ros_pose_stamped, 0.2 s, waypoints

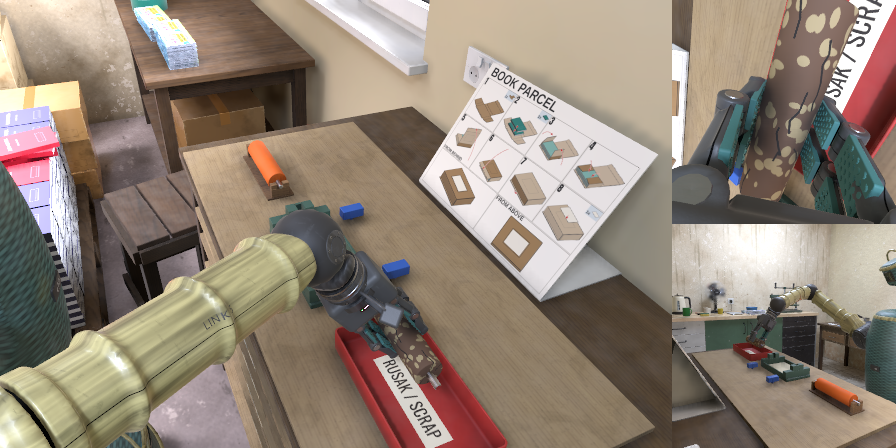R 721 -334 102, 57 9 -82, -81 -12 -58, 41. Camera 496 -810 675, 21 77 -60, 97 -26 1
pose: {position: {x: 0.7209, y: -0.3339, z: 0.1015}, orientation: {x: -0.722, y: 0.623, z: -0.194, w: 0.231}}
gripper: {position: 0.0408}

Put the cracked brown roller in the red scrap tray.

pose: {position: {x: 0.7332, y: -0.3912, z: 0.0951}, orientation: {x: -0.723, y: 0.622, z: -0.195, w: 0.230}}
gripper: {position: 0.0316}
